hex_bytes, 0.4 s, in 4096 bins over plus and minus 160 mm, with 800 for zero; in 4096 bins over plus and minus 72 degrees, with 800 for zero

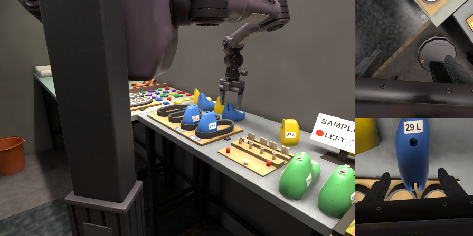R 252 345 1098, 0 100 0, 68 -1 -74, 84. L -397 101 1175, 0 100 0, 97 0 -23, 110. Base. Camera 430, 0 35 94, 100 0 0

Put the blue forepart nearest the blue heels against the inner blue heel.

8068019ED8008008003C5800800800800800800000800800800
